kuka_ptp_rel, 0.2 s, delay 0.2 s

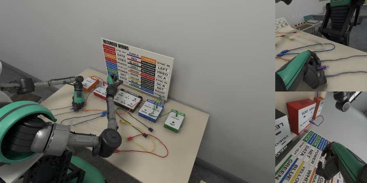R joints 42 41 -58 90 -20 -11 -9, 654 -124 189, 97 -13 -18, 13 99 0, 10, tips 17 29 107, 18 65 108, 7 44 74, -10 40 66, -22 40 59. L joints 49 15 -58 49 83 -104 -86, 383 120 3, -41 26 -88, 54 84 0, 11, tips 17 -28 106, 17 -66 108, 7 -44 74, -10 -40 66, -21 -39 60. Torso joints 318. Base. Camera -30 -670 917, 61 36 -70, 49 -87 -1

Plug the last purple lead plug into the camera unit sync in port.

R: PTP_REL {A1 0.05, A2 -0.04, A3 -0.03, A4 -0.10, A5 0.02, A6 0.04, A7 0.00}
R: GRIP(10.0)
L: PTP_REL {A1 -0.06, A2 0.07, A3 0.01, A4 0.02, A5 -0.01, A6 0.01, A7 -0.06}
